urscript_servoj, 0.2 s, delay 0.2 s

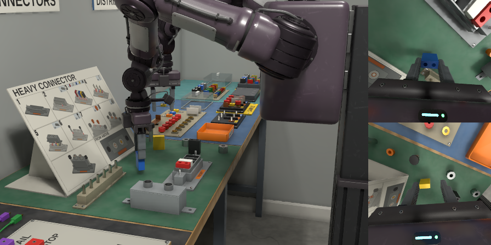R joints 126 41 -132 104 -67 21 -149, 491 -233 131, 0 0 -100, -90 -44 0, 47. L joints 113 10 -125 96 -57 19 29, 467 29 63, -1 0 -100, -55 83 1, 36. Torso joints 739. Base. Camera 11 1108 464, 28 -92 -26, -96 -29 0
servoj([2.1915, 0.7087, -2.2994, 1.8085, -1.1730, 0.3743, -2.5958]) # right
rq_move(145) # right
servoj([1.9716, 0.1708, -2.1835, 1.6835, -0.9951, 0.3395, 0.5022]) # left
rq_move(171) # left
set_torso([0.739])
set_base([0.000, 0.000, 0.0000])

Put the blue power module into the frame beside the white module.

servoj([2.1899, 0.7090, -2.3000, 1.8082, -1.1716, 0.3728, -2.5958]) # right
servoj([1.9908, 0.2630, -2.0157, 1.8903, -1.1116, 0.3281, 1.0929]) # left
rq_move(255) # left
